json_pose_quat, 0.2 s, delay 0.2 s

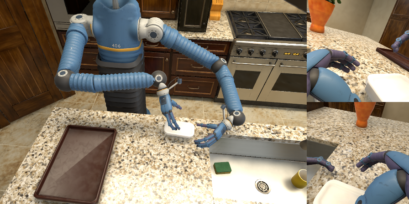R 589 446 153, 3 57 -82, 99 -11 -4, 116, tips 15 -27 139, 23 111 142, 6 111 142, -9 31 70. L 614 560 63, -5 -91 -41, -98 12 -15, 116, tips 15 27 139, 23 -108 143, 6 -107 142, -11 -112 138. Camera 1316 384 1024, -69 -7 -72, -10 99 0
{"right": {"position": [0.589, 0.446, 0.153], "rotation": [0.212, -0.714, -0.634, -0.208], "gripper": 0.116, "thumb": [0.015, -0.027, 0.139], "index": [0.023, 0.111, 0.142], "middle": [0.006, 0.111, 0.142], "ring": [-0.009, 0.031, 0.070]}, "left": {"position": [0.614, 0.560, 0.063], "rotation": [0.364, 0.523, -0.656, 0.405], "gripper": 0.116, "thumb": [0.015, 0.027, 0.139], "index": [0.023, -0.108, 0.143], "middle": [0.006, -0.107, 0.142], "ring": [-0.011, -0.112, 0.138]}}

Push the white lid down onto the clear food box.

{"right": {"position": [0.588, 0.439, 0.184], "rotation": [0.211, -0.714, -0.634, -0.207]}, "left": {"position": [0.613, 0.573, 0.107], "index": [0.023, -0.111, 0.142], "middle": [0.006, -0.111, 0.142], "ring": [-0.010, -0.112, 0.137]}}
